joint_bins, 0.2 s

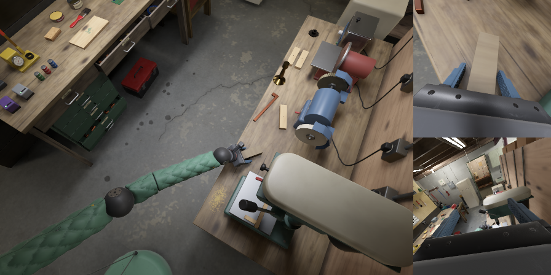R joints 20 80 64 141 84 -93 -130, 340 -498 810, 100 -5 -7, -6 -99 -15, 110. L joints 65 -20 -71 22 -116 30 -11, 1022 -391 15, 51 -54 -67, -73 -68 0, 71. Torso joints 811. Camera 569 -369 1204, 36 17 -92, 39 -92 -2

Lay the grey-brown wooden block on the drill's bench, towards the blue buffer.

128 128 128 128 128 128 128 255 128 142 119 157 114 134 156 164 128
